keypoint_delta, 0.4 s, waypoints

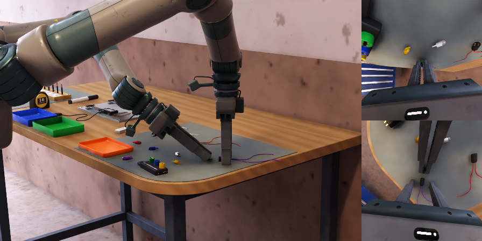R 109 477 1523, 0 100 0, 11 0 99, 52. L 53 473 1529, 76 64 -8, 11 0 99, 9. Camera 1333, -1 24 97, 100 3 0

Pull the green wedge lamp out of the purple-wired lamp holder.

R495471493511502507498498508 L481482501496503494502499511
